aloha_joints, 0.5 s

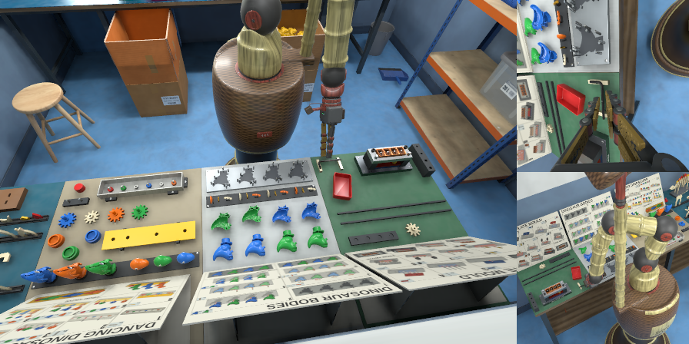R joints -59 -17 86 102 -104 27 72, 311 230 43, 51 -1 -86, -86 1 -51, 13. Torso joints 277. Base. Camera 877 -134 800, -56 10 -83, 14 99 2
[-1.027, -0.305, 1.506, 1.772, -1.822, 0.469, 1.252, 0.09, 0.277, 0.000, 0.000, 0.000]

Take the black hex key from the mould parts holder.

[-0.991, -0.218, 1.492, 1.735, -1.935, 0.473, 1.329, 0.09, 0.275, 0.000, 0.000, 0.000]
